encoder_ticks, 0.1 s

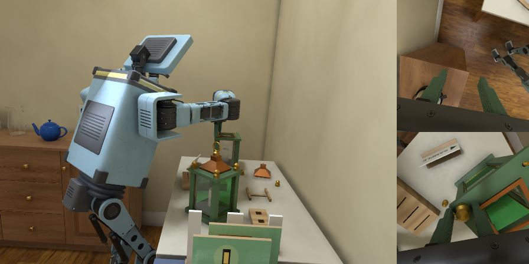R joints 114 15 -89 70 91 -92 -52, 579 -75 219, 0 -1 -100, 95 30 0, 33. L joints 137 62 -91 93 -76 111 -11, 469 401 390, 0 0 -100, -70 -72 0, 55. Torso joints 448. Base. Camera -669 -1147 622, 69 68 -24, 71 -70 5
3340,2219,1035,2849,3081,998,1454,33,3605,2755,1018,3105,1178,3311,1923,55,448,0,0,2048

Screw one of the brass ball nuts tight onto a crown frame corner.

3349,2216,1028,2846,3088,997,1198,33,3608,2755,1019,3105,1179,3313,1923,55,447,0,0,2048
